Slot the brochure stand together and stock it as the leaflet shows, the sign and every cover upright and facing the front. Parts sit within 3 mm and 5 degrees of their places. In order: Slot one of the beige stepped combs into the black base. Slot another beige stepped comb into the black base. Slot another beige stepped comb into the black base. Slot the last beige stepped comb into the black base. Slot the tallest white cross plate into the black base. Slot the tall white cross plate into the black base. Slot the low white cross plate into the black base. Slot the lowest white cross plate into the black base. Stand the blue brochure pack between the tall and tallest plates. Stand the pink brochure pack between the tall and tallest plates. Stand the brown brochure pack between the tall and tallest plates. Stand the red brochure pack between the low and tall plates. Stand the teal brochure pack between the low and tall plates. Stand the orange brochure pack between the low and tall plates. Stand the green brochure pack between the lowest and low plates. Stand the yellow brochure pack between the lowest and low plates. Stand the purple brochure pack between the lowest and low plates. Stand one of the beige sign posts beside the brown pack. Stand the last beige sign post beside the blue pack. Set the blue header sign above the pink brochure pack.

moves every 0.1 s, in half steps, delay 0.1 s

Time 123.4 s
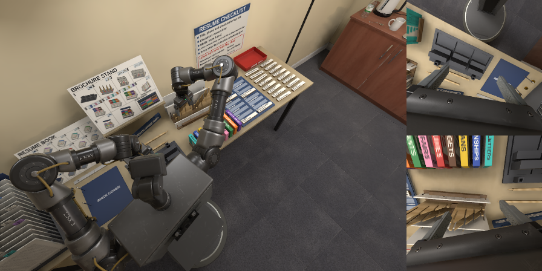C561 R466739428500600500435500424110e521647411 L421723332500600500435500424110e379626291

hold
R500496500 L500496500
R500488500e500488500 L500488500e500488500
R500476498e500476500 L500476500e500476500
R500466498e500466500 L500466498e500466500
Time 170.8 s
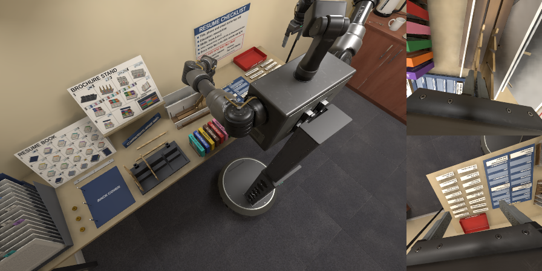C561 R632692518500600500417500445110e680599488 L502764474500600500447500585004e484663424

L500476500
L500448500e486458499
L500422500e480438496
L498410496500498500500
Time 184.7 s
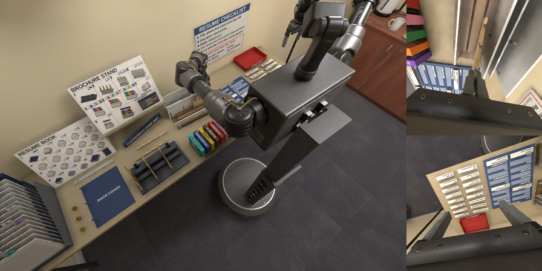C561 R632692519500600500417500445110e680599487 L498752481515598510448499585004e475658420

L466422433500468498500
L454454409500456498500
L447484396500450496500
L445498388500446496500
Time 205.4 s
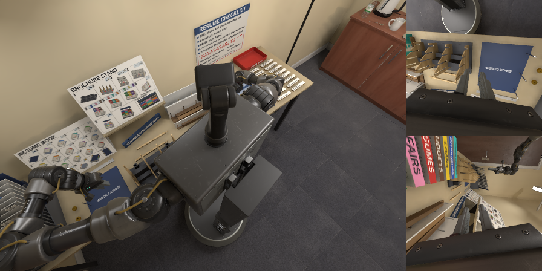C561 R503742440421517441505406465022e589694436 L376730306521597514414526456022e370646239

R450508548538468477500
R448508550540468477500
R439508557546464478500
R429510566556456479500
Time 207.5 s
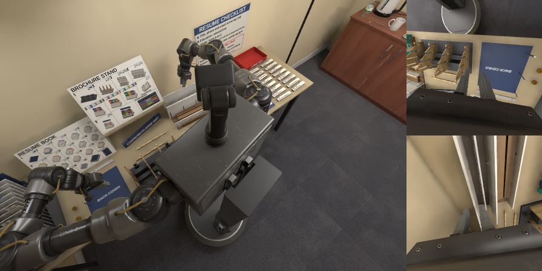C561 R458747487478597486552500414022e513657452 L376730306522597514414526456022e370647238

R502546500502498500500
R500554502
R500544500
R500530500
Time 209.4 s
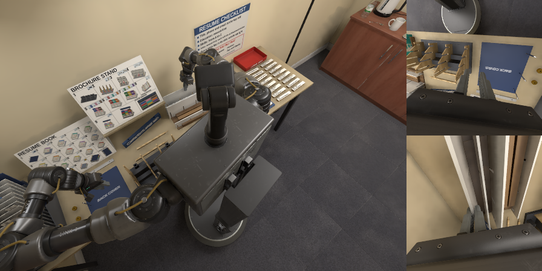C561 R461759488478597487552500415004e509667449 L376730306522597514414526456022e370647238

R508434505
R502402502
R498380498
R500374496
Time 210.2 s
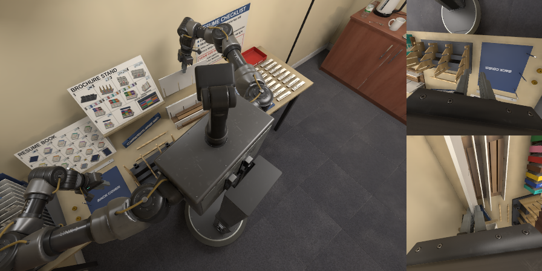C561 R462716490478597487553501415004e521640456 L376730306522597514414526456022e370647238

R500370498e499406482
R500370498e488410475
R500372498e481416469
R498382496e477422464
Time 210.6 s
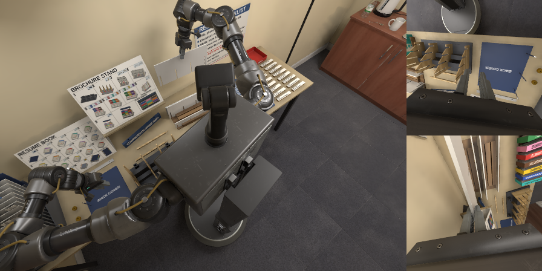C561 R462689489478597487553500415004e521620453 L376729306522597514414526456022e370647238

R495410486e485438469
R490438473e502454480
R479478446e530474498
R469506418500498500500e543492510
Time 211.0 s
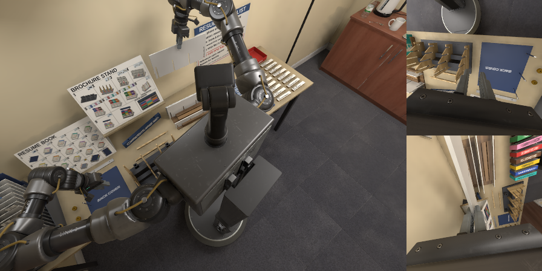C561 R460672485478597487552501415004e518606447 L376730306522597514414526456022e370647238

R464520401498496502500e537506515
R459524391498496502500e521512512
R456526383498496500500e505514508
R456524383498496500500e488514503
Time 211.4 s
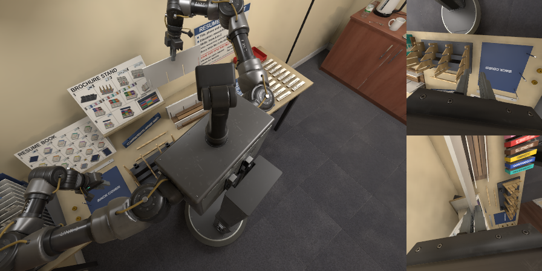C561 R452677463478597487554501416004e526606449 L376729306522597514414526456022e370647238

R456526381498496500500e476512498
R456526383498496500500
R456526385498496500500
R457526387498496500500
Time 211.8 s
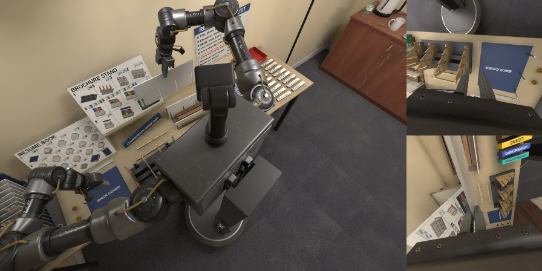C561 R442683438479597486556501417004e521609449 L376730306522597514414526456022e370647238

R458526385500496500500
R458526385500496500500e433508471
R456526383498496500500e427508464
R456524383498496500500e422510458
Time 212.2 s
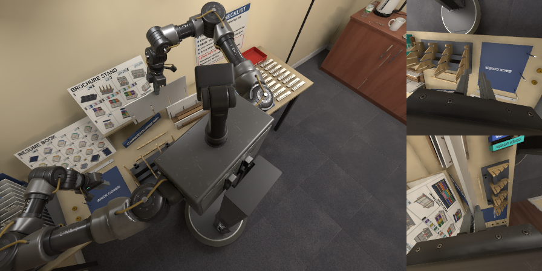C561 R433690413479597486558501418004e508612444 L376730306522597514414526456022e370647238

R459524387e422512452
R459526387500496500500e421514446
R458526385e421516438
R459524387500496500500e424516432
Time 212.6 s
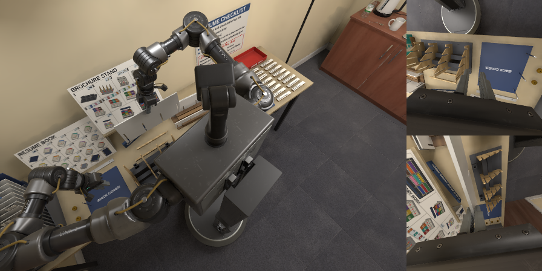C561 R424695388479597485559500420004e490615434 L376730306522597514414526456022e370646238

R461524393e432516431
R464524405498496500500e440518435
R474528432
R486536457
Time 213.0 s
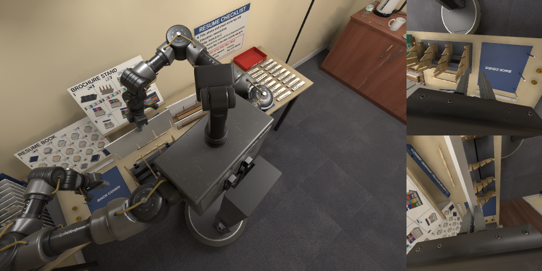C561 R415701366480597484561500421004e475619419 L375730306522597514414526456022e370646238

R497548482
R500552496
R502540502
R502522500
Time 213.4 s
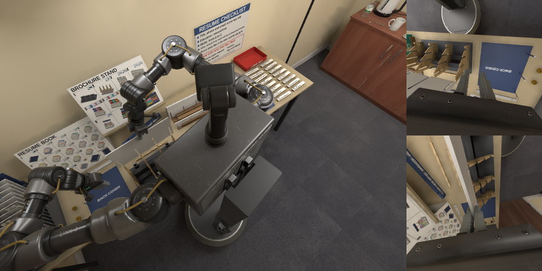C561 R414712362480597484561500421004e470626415 L376730306522597514414526456022e370646238

hold
R502500500
R502498500
hold
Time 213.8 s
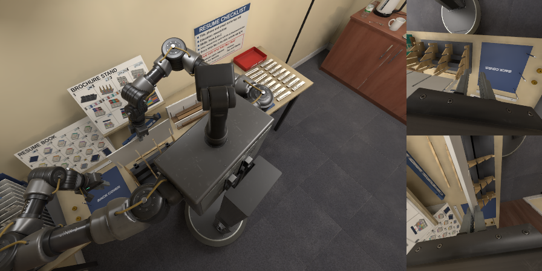C561 R414714362480597484561500421004e469629415 L376730306522597514414526456022e370646238

hold
hold
hold
hold
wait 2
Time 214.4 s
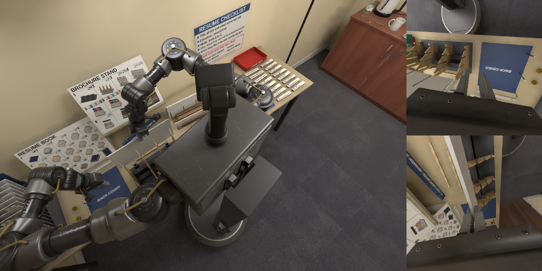C561 R414714362480597484561500421004e469629415 L376730306522597514414526456022e370646238

R502496500
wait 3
R504504502
R504510502502502500500
R504520502
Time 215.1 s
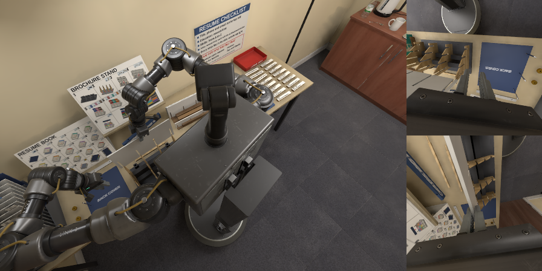C561 R414715362480597484561500421004e469629415 L376730306522597514414526456022e370646238

R502530500
R502544500e494528497
R502554500e494532497
R500558500
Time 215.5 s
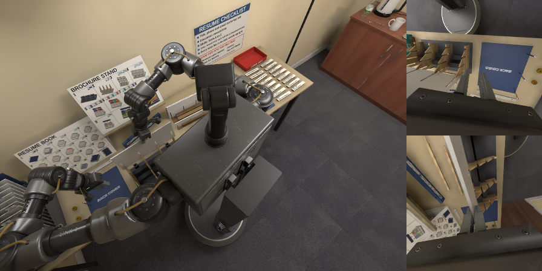C561 R415724362480597485561500421004e468634414 L376730306522597514414526456022e370646238

R500556502
R502546502
R502536500
R502524500
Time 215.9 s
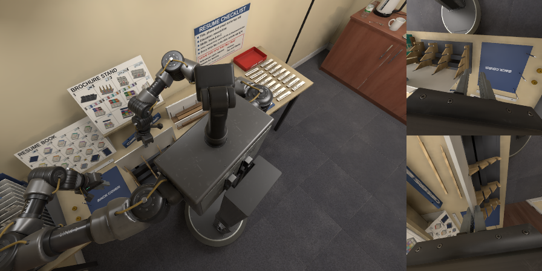C561 R414735362480597485561500421004e467642414 L376730306522597514414526456022e370647238

R502514500
R502506500
hold
hold
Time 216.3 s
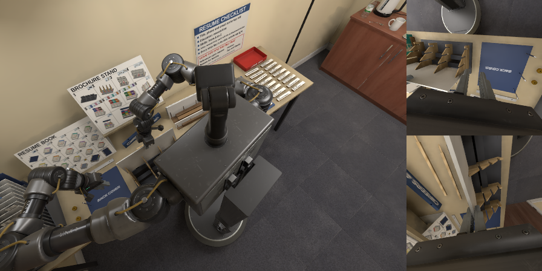C561 R414739362480597485561500421004e467646413 L376730306522597514414526456022e370647238

R502498500
R500506500
R500518500
R502538500
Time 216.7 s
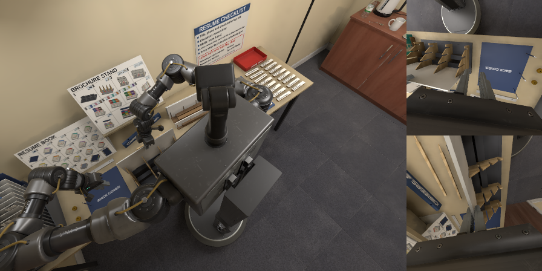C561 R414740362480597485561500421004e467646413 L376730306522597514414526456022e370647238

R502556500e497538492
R502562500e495540486
R502558500e499540490
R502544500e501532494
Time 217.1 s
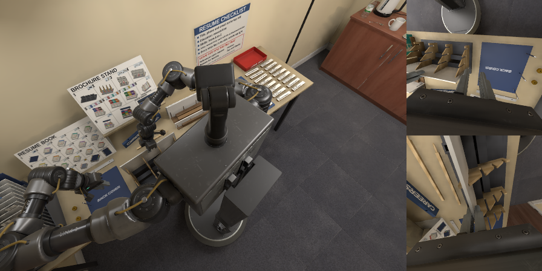C561 R414752362480597485561500421004e466654412 L375729306522597514414526456022e370647238

R502528500
hold
R502500500
hold
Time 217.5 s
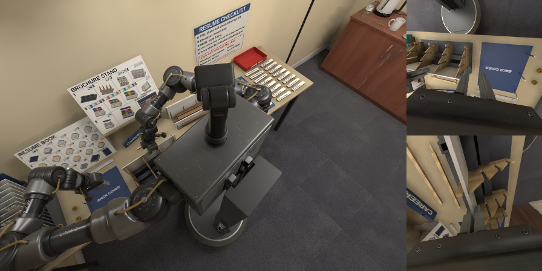C561 R414758362480597485561500421004e467659410 L376730306522597514414526456022e370647238

hold
R500500500500500500515
hold
hold
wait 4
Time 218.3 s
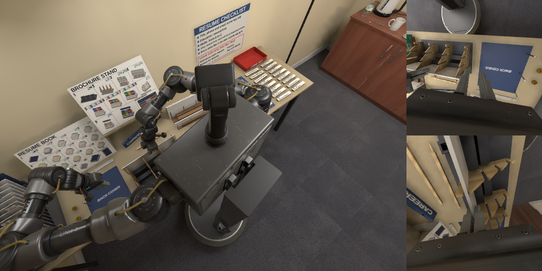C561 R414758362479597485561500421007e467659411 L376730306522597514414526456022e370647238

hold
R502494500
R502482500
R500460502
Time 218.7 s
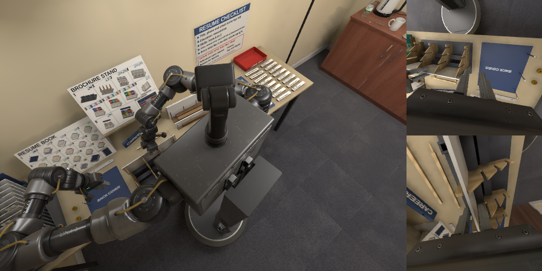C561 R415757362480597485561500421019e467659411 L376730306522597514414526456022e370647238

R500432502
R507424511500490500500
R516440527500476500500e515442531
R526464550500458500503
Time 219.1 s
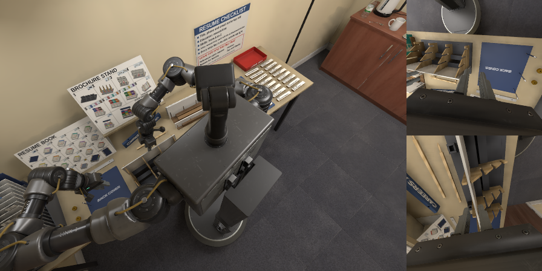C561 R415743364480597484565501424019e467650414 L376730306522597514414526456022e370647238

R538486577500438498500
R550498596500424498500
R555500604500416500500
R559500607500410500500e537464539
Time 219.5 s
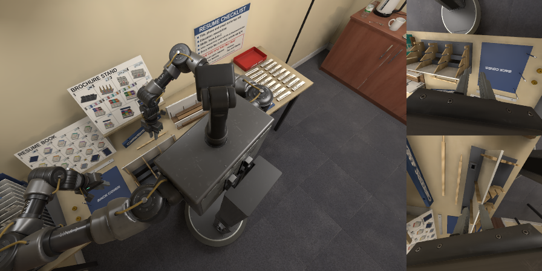C561 R424740381490597477593501463022e475642425 L376730306522597514414526456022e370647238

R557500608500412500500e531468530
R557498612500410500500e526480524
R557500610500412498500e522496522
R558500614500410498500e520508520
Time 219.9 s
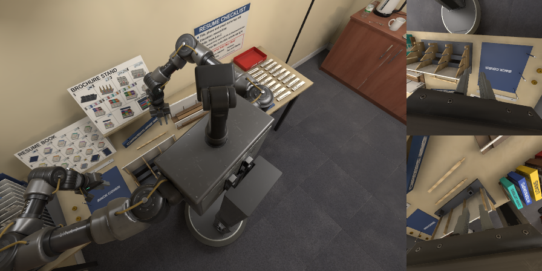C561 R437740405507597476596501529022e482636433 L376730306522597514414526456022e370646238

R558502614500410500500e520516518
R555502612502412500500e515512515
R558500614502410500500e517514515
R556500614502410498500e515506515
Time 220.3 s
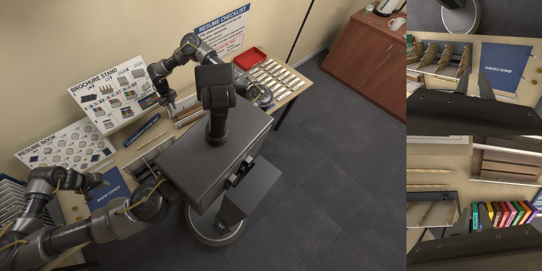C561 R449740430520597485557501582022e487638437 L376729306522597514414526456022e370647238

R556500616502410498500e519500516
R552500618502410500500e528500522
R550506614502412500500e534506525
R547520604502418500500e538520527
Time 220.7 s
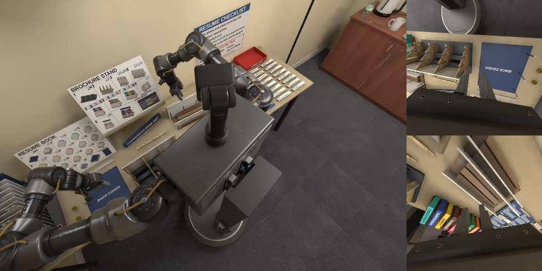C561 R461740455525597501494501600022e492638441 L376730306522597514414526456022e370646238

R537538587502432500500e538542527
R527552564502450500500e528552520
R515562537502470500500e509554507
R503554516502488500500e500548496
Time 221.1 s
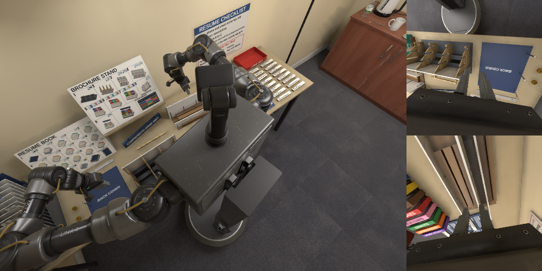C561 R468749472523597512451501587022e500646447 L376729306521597514414526456022e370647238

R500536502500496500500e500534496
R498516498e502518498
hold
hold
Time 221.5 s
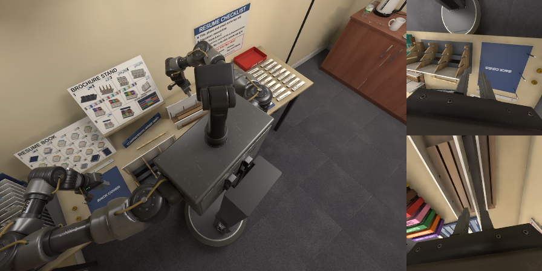C561 R468756473522597513448501585022e500654446 L376730306522597514414526456022e370646238

hold
hold
R500500500
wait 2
R500514500
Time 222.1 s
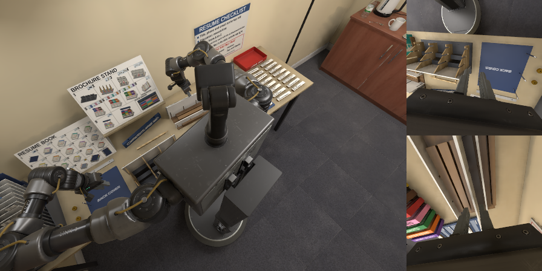C561 R468756473522597513448501585022e500654446 L376730306522597514414526456022e370646238

R500528498
R500544498502500500500
R498554500
R500546500e495542486
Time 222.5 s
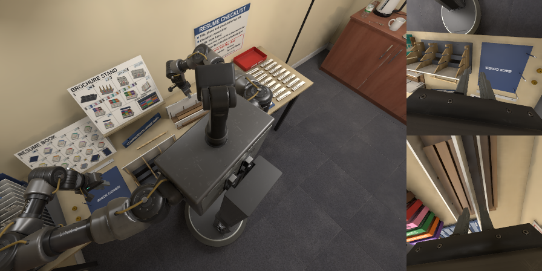C561 R468761473522597513448500585022e498658445 L376730306522597514414526456022e370646238

R500528500e503534494
R500512500e504516498
R502504500
hold
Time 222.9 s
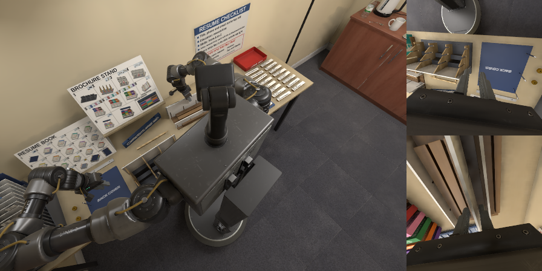C561 R468769473522596514448500585022e498665443 L376730306522597514414526456022e370647238

hold
R500500500500500500477
hold
hold
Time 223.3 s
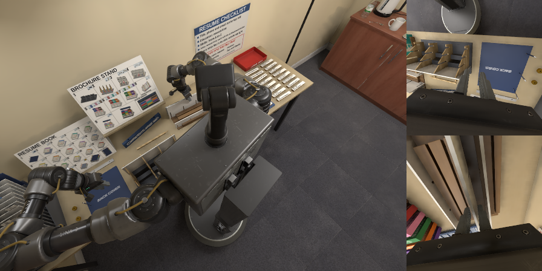C561 R468769473522596514448500585010e497665443 L376730306522597514414526456022e370647238

hold
hold
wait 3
R513500507
R523498514
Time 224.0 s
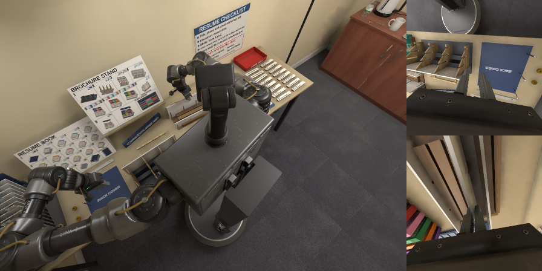C561 R468769473522596514448500585004e497665443 L376730306522597514414526456022e370647238

R532494517
R530486518
R519462510
R506434501
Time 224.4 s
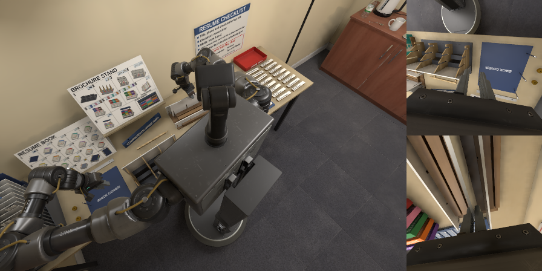C561 R474767477522597514448500585004e503663446 L376730306522597514414526456022e370647238

R500402500500500500500
R498384498
R500378498
R502376500e514404505
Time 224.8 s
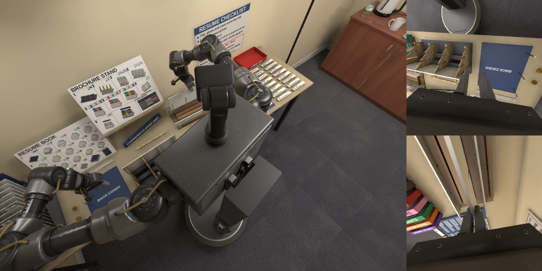C561 R475745477522597514448499585004e508649451 L376730306522597514414526456022e370647238

R502376500e514402499
R500374500e511400491
R498376498e504400482
R500374498e502402476
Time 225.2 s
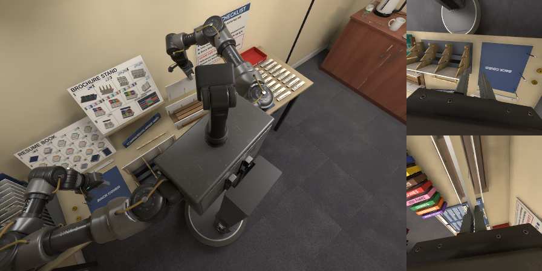C561 R475719477522597514448500585004e512629451 L376730306522597514414526456022e370646238

R500376498e504406470
R500378500e501408464
R500388496500502500500e497422464
R495404488500508500500e491434461
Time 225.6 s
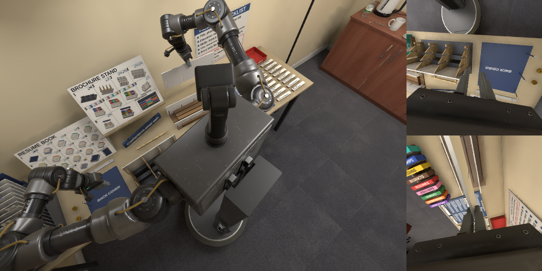C561 R475693477522597513448500585004e513608445 L376730306522597514414526456022e370647238

R487434469500522500500e479450462
R478464448500538500500e471468466
R467486420500556498500e463480467
R458494399500570498500e461482463
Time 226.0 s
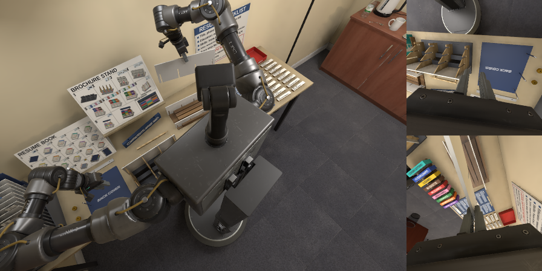C561 R471681468524597508468500595004e510597437 L376729306522597514414526456022e370647238

R453498388500576500500e467486469
R452498384500578500500e476490476
R452498380500580500500e482492481
R452498382500582500500e492502495
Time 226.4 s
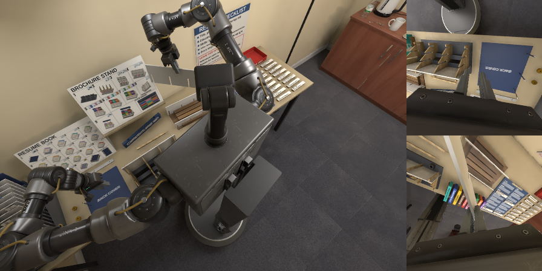C561 R461681443525596493527500596004e502594431 L375730306522597514414526456022e370647238

R450500386498580500500e496510504
R448500384498580500500e497518512
R448498386498580500500e496528518
R446498384498582502500e492536519
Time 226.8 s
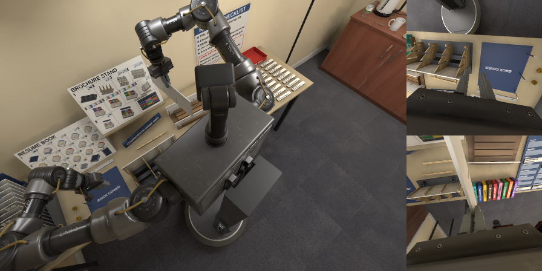C561 R450681418517597480577499563004e500596431 L376730306522597514414526456022e370646238

R446498384498580502500e485538513
R446498386498580502500e474536504
R446498386498580502500e465534493
R446498386498580500500e456528480
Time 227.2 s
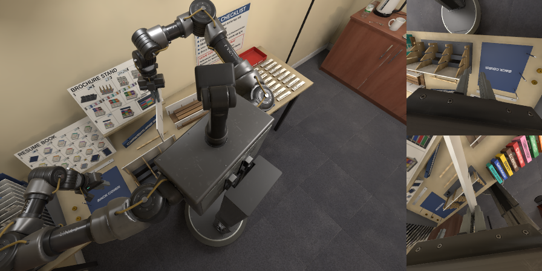C561 R438681394502597475600500506004e497603433 L376729306522597514414526456022e370646238

R445498388498580500500e447522466
R445498390498580502500e440516453
R449498394498576502500e439510443
R454498403498568502500e442504435
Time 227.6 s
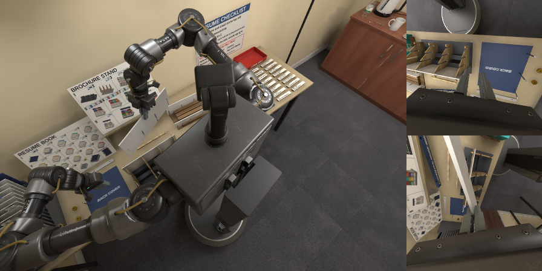C561 R427681370487597478585500448004e485608426 L376730306522597514414526456022e370646238

R466506429498552502500
R478520454500534502500
R488544479500518502500
R496566494
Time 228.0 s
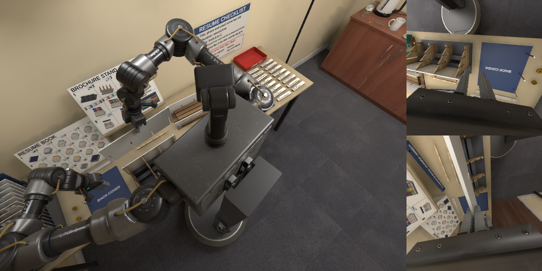C561 R420684355479597484562501422004e475610414 L376730306522597514414526456022e370647238

R500582502498502500500
R502592502
R502596500e484562503
R502594500e486566501
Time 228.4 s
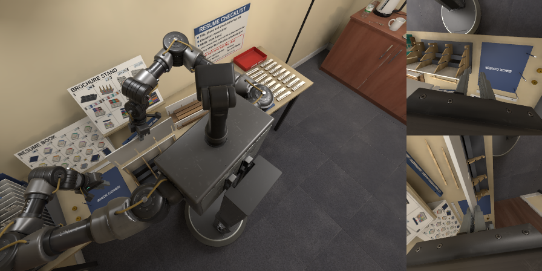C561 R420704355479596483561500421004e471623414 L376730306522597514414526456022e370647238

R502594500e488578503
R502592500
R502578502
R502562502
